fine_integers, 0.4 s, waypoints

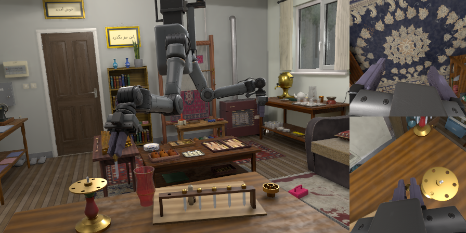R -89 -914 1099, -9 -68 -73, -99 14 0, 13. L 525 228 995, 0 0 -100, 0 -100 0, 94. Base. Camera 216 -1709 1340, -14 98 -17, 99 13 -6
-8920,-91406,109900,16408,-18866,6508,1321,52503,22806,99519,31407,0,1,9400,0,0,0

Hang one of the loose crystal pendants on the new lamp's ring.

-17982,-95501,109681,16433,-18789,6503,24,52493,22790,99512,31416,0,0,9400,2,6,3
